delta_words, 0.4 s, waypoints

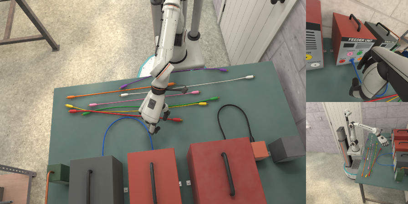R -34 1064 341, 18 98 -13, -57 0 -82, 19, tips 24 38 155, 25 95 156, 9 62 105, -14 57 94, -30 55 84. Base. Camera 2021, -7 92 40, 100 7 0

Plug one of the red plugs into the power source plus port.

R right 23 down 22 away 46 tipnear 1 ccw 20 tipright 3 close 1t500501500i500500500m500500500r500500500l500500500 B500500500
